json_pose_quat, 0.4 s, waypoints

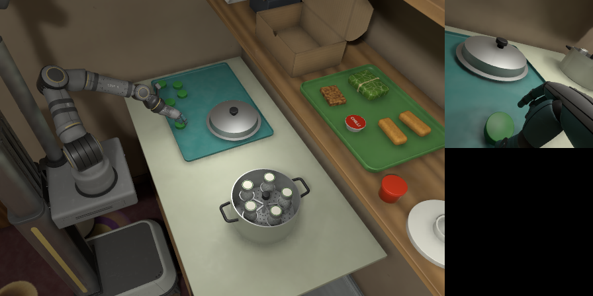R 429 207 848, 26 22 -94, 64 -77 0, 40, tips 13 3 104, 12 75 105, 5 36 62. Base. Camera 192 -879 1952, 24 60 -76, 93 -38 -1
{"arm": {"position": [0.429, 0.207, 0.848], "rotation": [0.059, -0.927, -0.333, -0.161], "gripper": 0.040, "thumb": [0.013, 0.003, 0.104], "index": [0.012, 0.075, 0.105], "middle": [0.005, 0.036, 0.062]}, "base": [0.000, 0.000, 0.000]}

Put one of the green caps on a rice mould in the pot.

{"arm": {"position": [0.434, 0.213, 0.827], "rotation": [0.059, -0.926, -0.337, -0.161], "thumb": [0.013, 0.005, 0.105], "index": [0.012, 0.074, 0.105], "middle": [0.005, 0.037, 0.062]}}
